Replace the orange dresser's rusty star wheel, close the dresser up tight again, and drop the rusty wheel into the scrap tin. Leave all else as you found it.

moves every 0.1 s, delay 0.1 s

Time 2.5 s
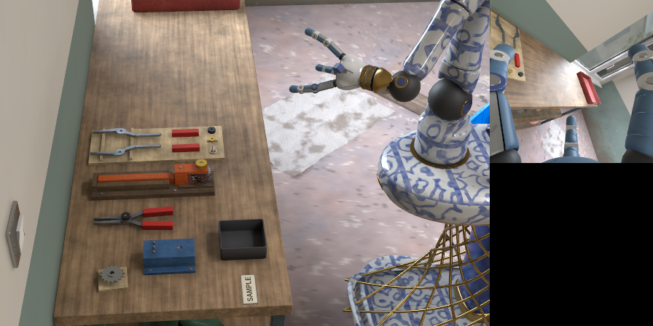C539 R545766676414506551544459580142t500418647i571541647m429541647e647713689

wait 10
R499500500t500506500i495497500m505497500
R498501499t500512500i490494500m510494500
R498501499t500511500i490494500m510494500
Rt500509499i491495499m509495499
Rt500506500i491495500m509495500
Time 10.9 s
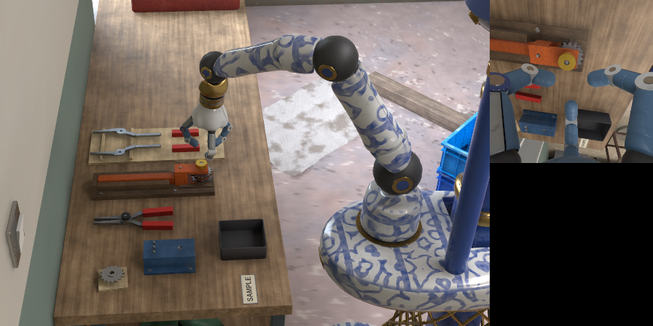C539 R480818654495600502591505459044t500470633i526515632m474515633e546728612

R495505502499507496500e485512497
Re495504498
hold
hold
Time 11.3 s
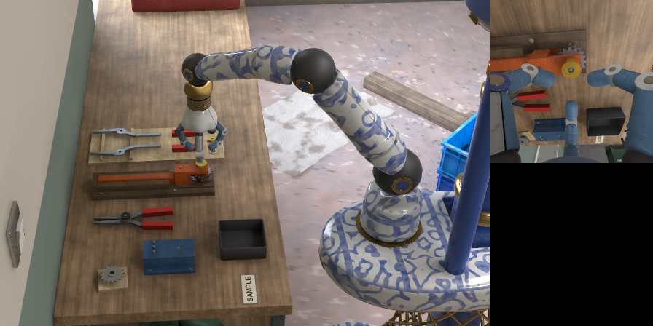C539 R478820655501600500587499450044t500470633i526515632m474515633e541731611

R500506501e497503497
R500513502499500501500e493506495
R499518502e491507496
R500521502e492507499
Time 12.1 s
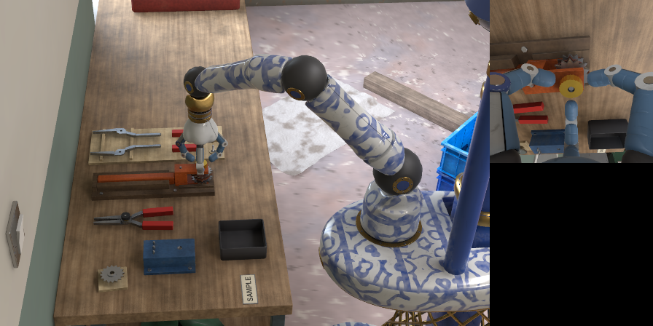C539 R478831655500600499587500450043t500470633i525514632m475515633e537735610

R500501500i493496500m507496500
Rt500504498i495497497m505497497
Rt500509494i488493490m512493490
Rt500515490i480489483m520489483
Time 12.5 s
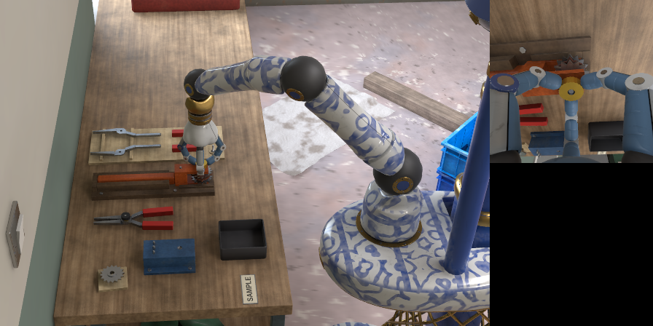C539 R478832655500600499587500450027t500478632i518510632m482510632e536736610

R500499500501499500500i480489484m521489483
R500498500500494500500t500514491m520489484
R500498500500488500500
R500499500500481500500i481488484
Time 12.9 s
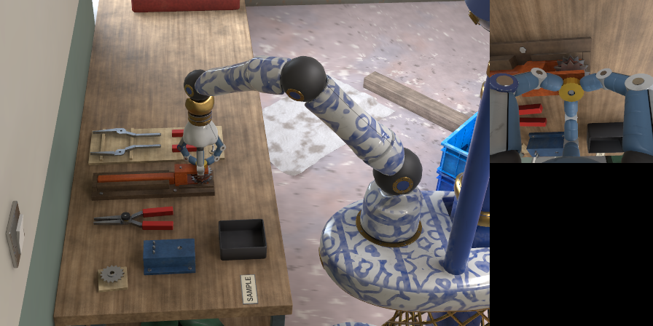C539 R478832656500600499590500456025t500480631i516511631m481509631e537735610

R500499500500473500500i482487484m522490483
R500498500500461500500
R500498500500452501500i484485485m523494484
R500498500500447501500
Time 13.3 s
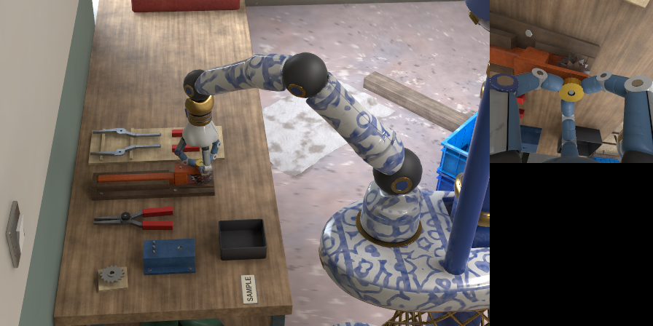C539 R478832655500600500600500502023t500481630i513515630m481504630e538734614

R501497500500445501500i488480486m523499486
R500497501500444501500i489477485m521503488
R500497501499444500500t500511493i491475486m520505489
R500497500499444500500i491475486m520506489
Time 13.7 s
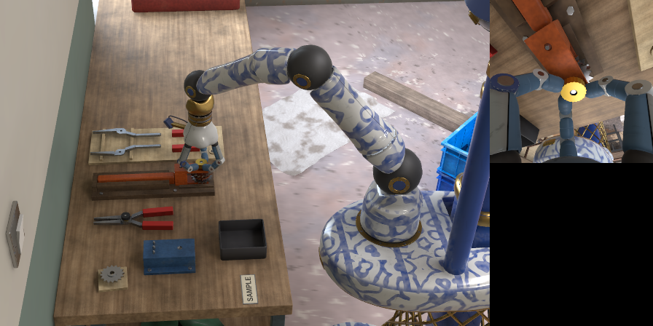C539 R478832655500600500566500575022t500482630i513517630m484501630e541732619

R499498500500444501500
R498498500500445501500t500510494i488477486m518504489
R497498500499445500500m517504489
R497498499499445500500i486479485
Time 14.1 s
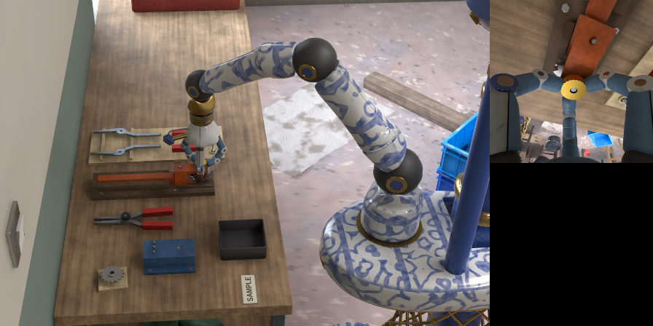C539 R479832656500600500488500599022t500481631i518513631m486505630e544731624

R497498499499445500500t500511492
R497498498500445500500
R498498498500445500500t500512492i483480484
R499498497500444500500i481480482m515500489
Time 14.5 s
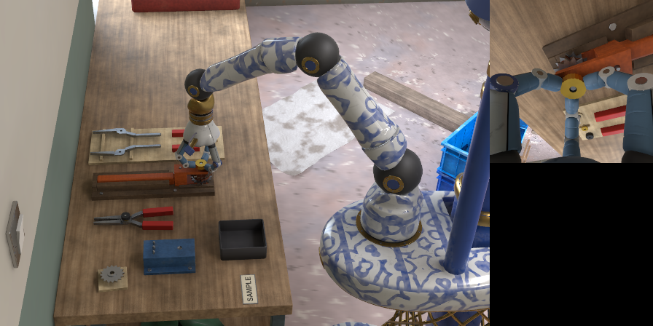C539 R479832656500600500418500558022t500481631i520512631m488508630e545731629

R499498497499444500500t500513491
R500498497499445500500i481480482m515499489e505501515
R502498497500445500500
R503498497500445501500
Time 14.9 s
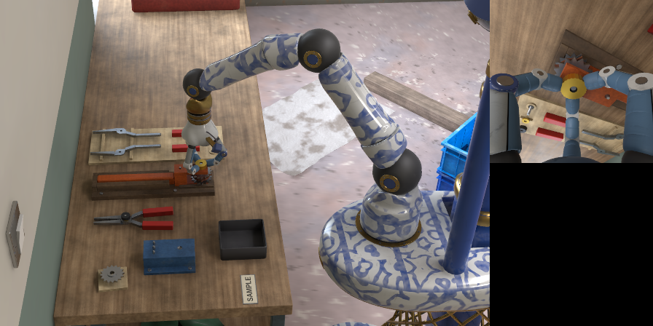C539 R477832656500600500403500478022t500481630i521512631m488509630e547732635

R503498497500445500500
R504498498500445500500
R504498498499445501500
R504498499499445500500m514499489
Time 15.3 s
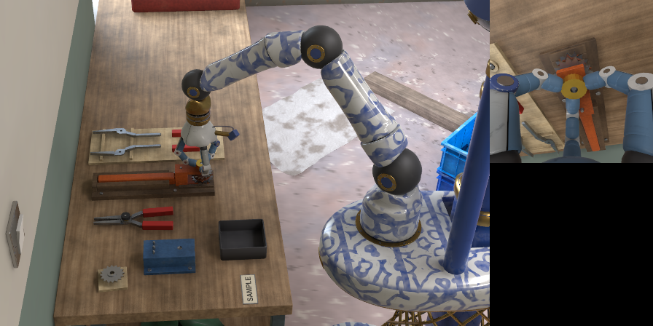C539 R477832655500600500451500413022t500482630i521512631m488509630e549733640

R505498500500444500500
R505498501499444501500
R505497501499445501500
R505497501500446501500
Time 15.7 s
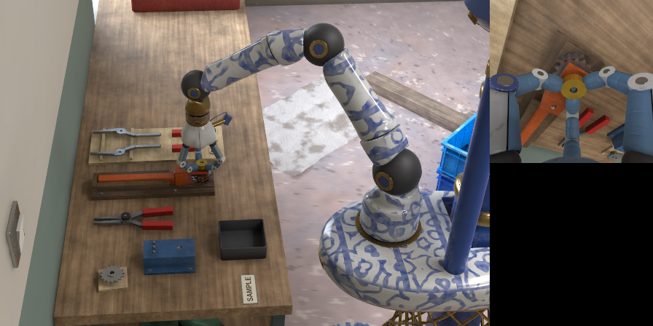C539 R477832655500600500533500406022t500481630i520512631m488509630e551735645

R505498501500447500500i481480481m513500490
R504498502499453500500
R503498502499462501500t500510493i483487487m510500493
R503498503499475501500t500503498i494494497m504500498
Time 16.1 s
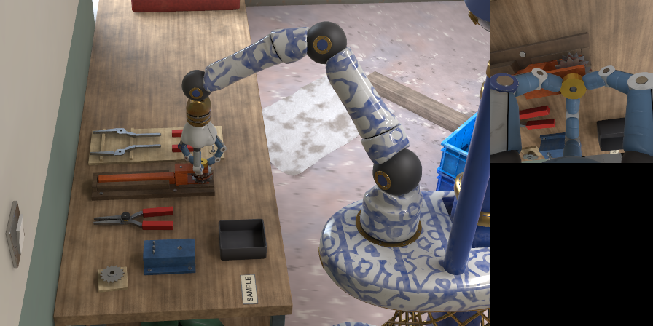C539 R478832655500600500588500453022t500481631i521511631m489509630e553736650

R502498503500488500500t500499500i500499500m499500500
R501498502500498500500t500499500i501499500m500501500
R501499502500505500500t500498500i502499500m500502500
R501500502500519499500t500498499i502499499m499502499e500500499
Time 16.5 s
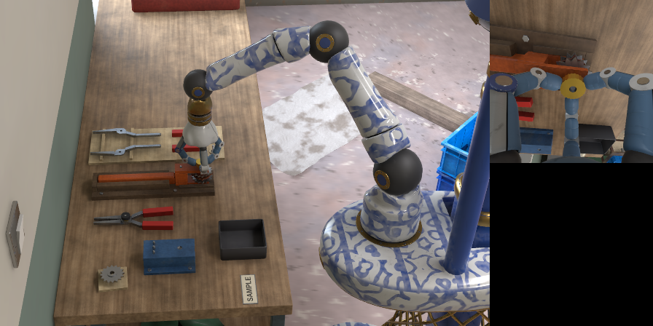C539 R478831655499600500595501468026t500479631i521513632m485509631e553736651

R501500501500534499500t500495500i505502500m496504499
R501500501500544500500i504502501m493504500
R501500500500550500500t500497501i502502501m492503500
R500500499500551499500t500499501i499500501m493502501
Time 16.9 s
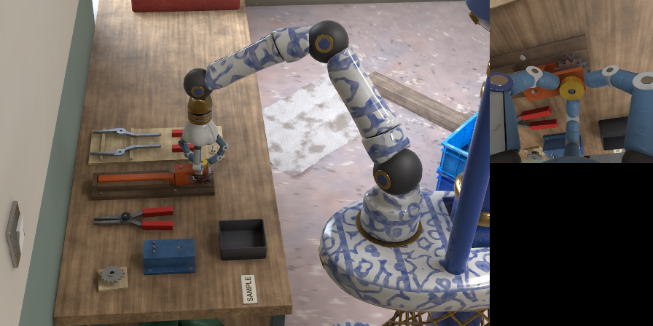C539 R478831656499600500565501424037t500474631i525514632m480514631e552735647

R500500499500551499500m498500501
R500500500500551499500
R500500500500551500500i499500500
R500500500500552500500
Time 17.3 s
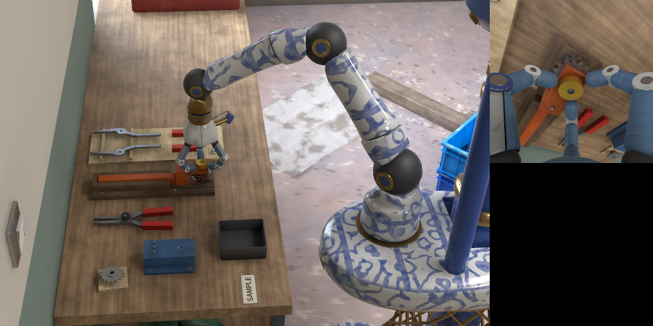C539 R478831655500600500493500400039t500473632i524513633m476514632e550733641

R500500500500552499500
R500499500500551499500
R500499500500551499500
R500500500500551499500
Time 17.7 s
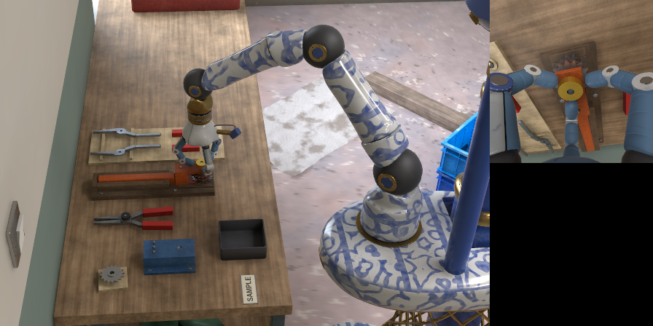C539 R478831655500600499424499435038t500473632i524514633m476514632e548732636

R500500500501551499500
R500500500501551500500
R500500500500551500500
R500500500500551500500
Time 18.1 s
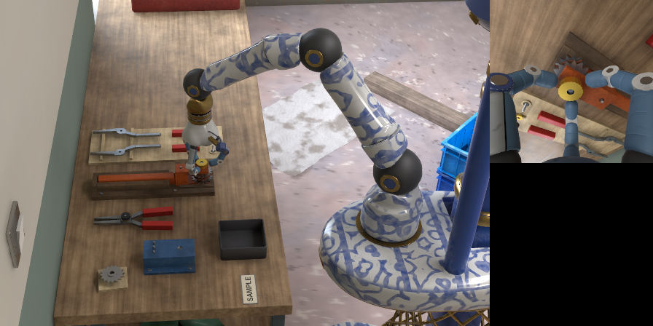C539 R478832655500600500400500507038t500473632i524514633m476514632e546731631

R500500500500551499500
R500499500500551499500
R500499500501552499500
R500500500501552500500
